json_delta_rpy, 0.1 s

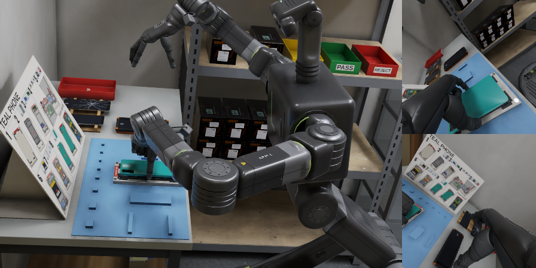R 451 -225 253, 0 0 -100, 100 0 0, 96, tips 15 -12 123, 21 106 124, 4 106 125, -13 107 122, -28 104 102. L 457 5 34, -1 0 -100, 3 100 0, 49, tips 15 -3 125, 15 -88 126, 6 -45 62, -10 -43 56, -22 -42 51. Base. Camera 548 1324 886, -15 -86 -48, -99 11 11

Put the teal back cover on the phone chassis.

{"left": {"position": {"x": 0.1, "y": 0.0, "z": -1.2}, "grip": 0.35}}
